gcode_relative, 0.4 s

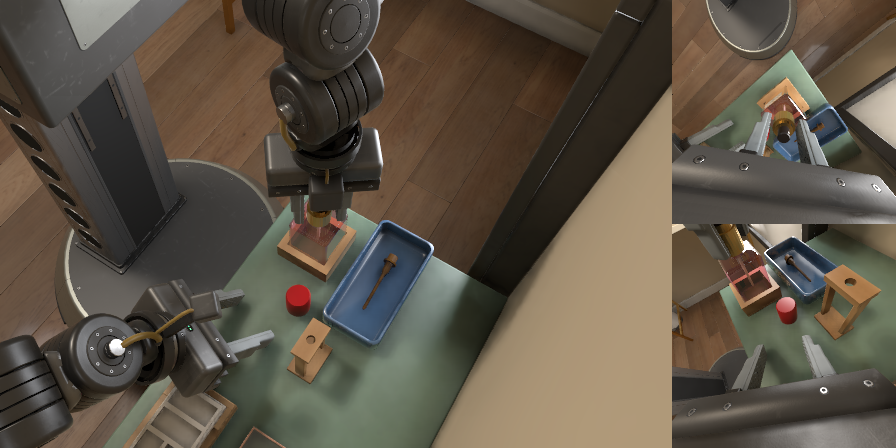R 401 -208 880, 27 69 -67, 93 -36 0, 51. L 415 -79 957, 0 0 -100, 79 62 0, 36. Camera 592 -389 1597, -21 42 -88, 85 53 5

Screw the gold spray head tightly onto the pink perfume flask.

T2 G91 G1 X0.1 Y0.3 Z-0.4 A0.1 B0.0 C12.4 S35.7
